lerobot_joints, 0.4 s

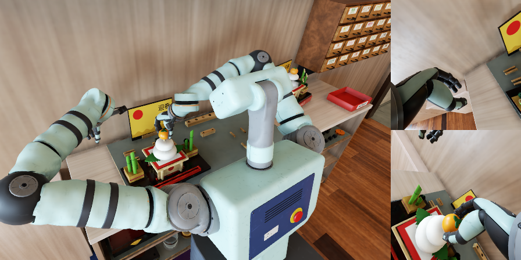R joints 138 34 -93 108 -119 78 -111, 452 94 1012, 0 0 -100, 96 29 0, 37, tips 12 13 104, 18 63 106, 4 62 105. L joints 145 98 -115 121 -125 90 -136, 498 331 1054, 0 0 -100, -94 -34 0, 22, tips 13 -22 105, 20 -57 105, 5 -57 105. Torso joints 162. Base. Camera -181 393 1584, 64 -45 -62, -54 -84 5
{"right_j1.pos": 137.5, "right_j2.pos": 34.5, "right_j3.pos": -93.0, "right_j4.pos": 107.5, "right_j5.pos": -118.8, "right_j6.pos": 77.9, "right_j7.pos": -111.2, "right_grip.pos": 45, "right_thumb_x.pos": 11.8, "right_thumb_y.pos": 13.0, "right_thumb_z.pos": 104.4, "right_index_x.pos": 17.6, "right_index_y.pos": 62.9, "right_index_z.pos": 105.5, "right_middle_x.pos": 3.9, "right_middle_y.pos": 61.5, "right_middle_z.pos": 105.4, "left_j1.pos": 145.5, "left_j2.pos": 98.0, "left_j3.pos": -114.6, "left_j4.pos": 121.3, "left_j5.pos": -124.8, "left_j6.pos": 90.0, "left_j7.pos": -136.3, "left_grip.pos": 27, "left_thumb_x.pos": 12.8, "left_thumb_y.pos": -21.9, "left_thumb_z.pos": 104.6, "left_index_x.pos": 20.2, "left_index_y.pos": -56.6, "left_index_z.pos": 105.1, "left_middle_x.pos": 5.3, "left_middle_y.pos": -56.6, "left_middle_z.pos": 104.9, "t1.pos": 162.3, "forward.pos": 0.0, "left.pos": 0.0, "turn_left.pos": 0.0}

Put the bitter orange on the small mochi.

{"right_j1.pos": 137.2, "right_j2.pos": 34.7, "right_j3.pos": -93.2, "right_j4.pos": 107.5, "right_j5.pos": -118.9, "right_j6.pos": 77.7, "right_j7.pos": -111.4, "right_grip.pos": 27, "right_thumb_x.pos": 12.8, "right_thumb_y.pos": 19.0, "right_thumb_z.pos": 103.4, "right_index_x.pos": 17.8, "right_index_y.pos": 58.7, "right_index_z.pos": 104.6, "right_middle_x.pos": 4.1, "right_middle_y.pos": 60.1, "right_middle_z.pos": 105.0, "left_j1.pos": 145.5, "left_j2.pos": 98.0, "left_j3.pos": -114.6, "left_j4.pos": 121.3, "left_j5.pos": -124.8, "left_j6.pos": 90.0, "left_j7.pos": -136.3, "left_grip.pos": 27, "left_thumb_x.pos": 12.9, "left_thumb_y.pos": -22.0, "left_thumb_z.pos": 104.6, "left_index_x.pos": 20.2, "left_index_y.pos": -56.7, "left_index_z.pos": 105.1, "left_middle_x.pos": 5.3, "left_middle_y.pos": -56.7, "left_middle_z.pos": 104.8, "t1.pos": 162.3, "forward.pos": 0.0, "left.pos": 0.0, "turn_left.pos": 0.0}
